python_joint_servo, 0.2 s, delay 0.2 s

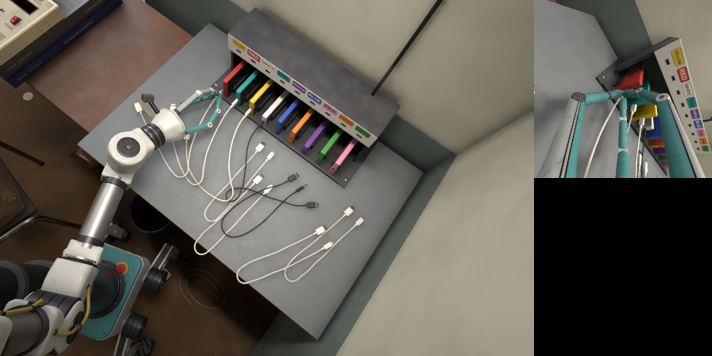R joints -8 -6 -8 90 -75 -30 133, 614 -231 49, 89 -35 -30, -17 -85 50, 2, tips 0 -8 199, 5 2 199, -8 5 200. Torso joints 464. Base. Camera 180 -464 841, 32 3 -95, 33 -94 8
arm.servo_j([-0.134, -0.109, -0.137, 1.569, -1.313, -0.532, 2.320])
arm.gripper.move(0.002)
arm.move_thumb(0.000, -0.008, 0.199)
arm.move_index(0.005, 0.002, 0.199)
arm.move_middle(-0.008, 0.005, 0.200)
torso.move(0.464)
base.move(0.000, 0.000, 0.000)

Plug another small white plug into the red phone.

arm.servo_j([-0.119, -0.110, -0.130, 1.557, -1.299, -0.532, 2.306])
arm.gripper.move(0.000)
arm.move_thumb(-0.001, 0.005, 0.194)
arm.move_index(-0.001, -0.002, 0.196)
arm.move_middle(0.005, -0.009, 0.193)
